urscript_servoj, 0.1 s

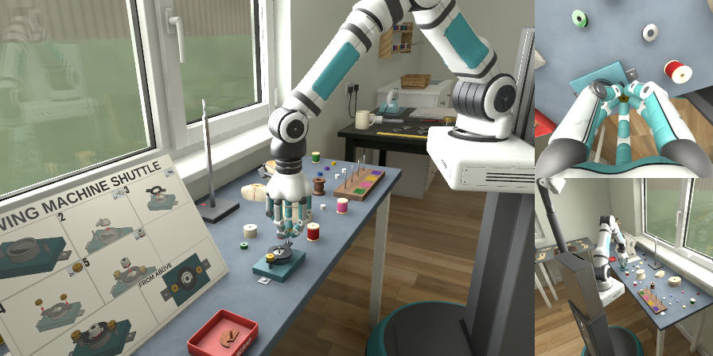R joints -32 38 99 0 43 -142, 527 293 74, 0 0 -100, -100 10 0, 13, tips 0 -14 147, 13 -5 146, 9 11 147, -8 12 147, -13 -4 147. Torso joints 637. Base. Camera 403 1086 506, 20 -91 -35, -98 -20 -3
servoj([-0.5595, 0.6631, 1.7359, -0.0011, 0.7445, -2.4852])
rq_move(235)
set_thumb([0.000, -0.014, 0.147])
set_index([0.013, -0.005, 0.146])
set_middle([0.009, 0.011, 0.147])
set_ring([-0.008, 0.012, 0.147])
set_little([-0.013, -0.004, 0.147])
set_torso([0.637])
set_base([0.000, 0.000, 0.0000])

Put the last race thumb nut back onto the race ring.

servoj([-0.5609, 0.6840, 1.7246, 0.0050, 0.7248, -2.5494])
rq_move(255)
set_thumb([0.000, -0.005, 0.142])
set_index([0.002, 0.000, 0.140])
set_middle([0.001, 0.000, 0.140])
set_ring([-0.002, -0.002, 0.139])
set_little([-0.001, 0.000, 0.140])
set_base([0.000, 0.000, 0.0002])
